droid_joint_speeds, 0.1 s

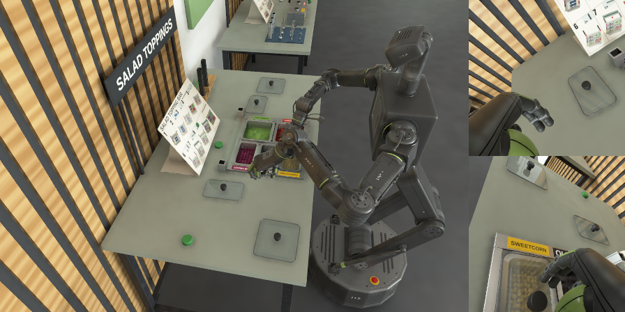R joints 59 39 -75 113 61 -58 10, 413 -31 895, -2 1 -100, 47 88 0, 47, tips 14 16 125, 24 77 125, 6 78 125, -10 41 63, -22 40 55. L joints 81 65 -71 116 61 -82 58, 495 291 1052, -1 0 -100, -99 -14 1, 47, tips 15 -16 124, 24 -78 126, 6 -78 125, -10 -40 66, -22 -39 60. Torso joints 448. Base. Camera 353 1199 2019, 20 -70 -68, -97 -22 -5

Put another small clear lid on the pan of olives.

[0.16, 0.22, 0.20, 0.34, 0.05, -0.26, 0.36, 0.52, 0.000, 0.000, 0.000, 0.000, 0.000, 0.000, 0.000, 0.000, 0.000, 0.000, 0.000, 0.000, 0.001, 0.006, 0.014, -0.11, -0.63, -0.12, -0.68, -0.41, -0.01, 0.26, 0.55, -0.001, 0.061, 0.010, 0.000, -0.019, 0.010, 0.000, -0.012, 0.000, 0.010, 0.000, 0.010, 0.000, 0.000, 0.000, 0.000, 0.000, 0.000, 0.00]
